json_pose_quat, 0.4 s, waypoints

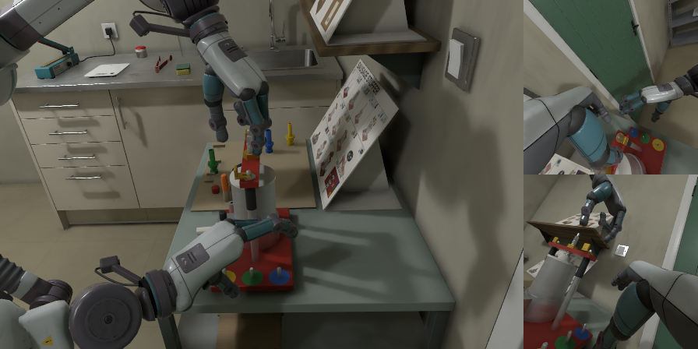R 823 -255 973, 54 51 -67, 63 28 72, 119, tips 21 -14 152, 30 130 154, 6 130 154. L 798 -143 1143, -4 5 -100, -80 60 6, 36, tips 22 -19 153, 22 -97 155, 9 -54 92. Base. Camera 875 -734 1419, -6 86 -51, 100 4 -6
{"right": {"position": [0.823, -0.255, 0.973], "rotation": [0.115, 0.454, 0.793, 0.389], "gripper": 0.119, "thumb": [0.021, -0.014, 0.152], "index": [0.030, 0.130, 0.154], "middle": [0.006, 0.130, 0.154]}, "left": {"position": [0.798, -0.143, 1.143], "rotation": [0.007, 0.447, -0.894, -0.030], "gripper": 0.036, "thumb": [0.022, -0.019, 0.153], "index": [0.022, -0.097, 0.155], "middle": [0.009, -0.054, 0.092]}, "base": [0.000, 0.000, 0.000]}

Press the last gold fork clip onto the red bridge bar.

{"right": {"position": [0.823, -0.255, 0.974], "rotation": [0.115, 0.456, 0.793, 0.388], "middle": [0.006, 0.130, 0.155]}, "left": {"position": [0.800, -0.143, 1.142], "rotation": [0.012, 0.509, -0.860, -0.034], "middle": [0.009, -0.054, 0.093]}, "base": [0.001, 0.000, -0.001]}
